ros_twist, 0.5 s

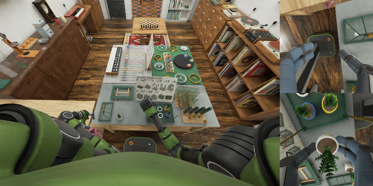R 431 -39 162, 0 1 -100, -99 16 0, 40, tips 0 -28 145, 12 29 146, -12 28 146. L 255 410 215, -14 -6 -99, 96 -26 -12, 55, tips 0 37 145, 12 -36 146, -12 -35 146. Base. Camera 99 4 986, 51 3 -86, 5 -100 0

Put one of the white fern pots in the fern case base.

right_twist: {linear: {x: 0.058, y: -0.208, z: 0.025}, angular: {x: 0.00, y: 0.00, z: -0.46}}
right_gripper: {position: 0.025}
right_thumb: {thumb_x: 0.000, thumb_y: 0.000, thumb_z: 0.000}
right_index: {index_x: 0.000, index_y: 0.000, index_z: 0.000}
right_middle: {middle_x: 0.000, middle_y: 0.000, middle_z: 0.000}
left_twist: {linear: {x: 0.000, y: -0.001, z: 0.000}, angular: {x: 0.00, y: 0.00, z: 0.00}}
left_gripper: {position: 0.055}
left_thumb: {thumb_x: 0.000, thumb_y: 0.000, thumb_z: 0.000}
left_index: {index_x: 0.000, index_y: 0.000, index_z: 0.000}
left_middle: {middle_x: 0.000, middle_y: 0.000, middle_z: 0.000}
cmd_vel: {linear: {x: 0.000, y: 0.000}, angular: {z: 0.000}}
